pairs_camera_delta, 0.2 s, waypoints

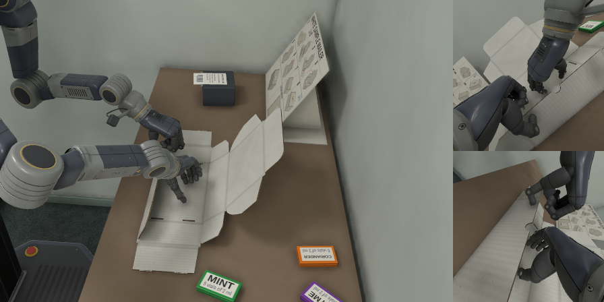R -112 102 1273, 29 75 60, 9 -64 76, 55, tips 15 12 124, 21 81 126, 4 81 125, -12 82 122, -27 84 110. L -153 15 1311, 18 83 54, -95 0 31, 10, tips 17 -15 108, 20 -35 72, 6 -44 75, -10 -40 66, -21 -39 60. Base. Camera 895, 4 -78 -62

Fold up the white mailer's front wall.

R: position x=-8 y=+19 z=+14 rotation rx=-1.4 ry=-1.5 rz=+0.5 grip=-15 thumb thumb_x=+7 thumb_y=+7 thumb_z=+1 index index_x=+4 index_y=+0 index_z=+1 middle middle_x=+0 middle_y=+0 middle_z=+0 ring ring_x=+0 ring_y=+0 ring_z=+0 little little_x=+0 little_y=+0 little_z=+0 | L: position x=+19 y=+2 z=+7 rotation rx=-6.4 ry=+0.8 rz=-1.8 grip=-2 thumb thumb_x=-1 thumb_y=-2 thumb_z=-1 index index_x=+0 index_y=+0 index_z=+0 middle middle_x=+0 middle_y=+0 middle_z=-1 ring ring_x=+0 ring_y=+0 ring_z=+1 little little_x=+0 little_y=+0 little_z=+0 | base forward=+0 left=+0 turn_left=+0.0
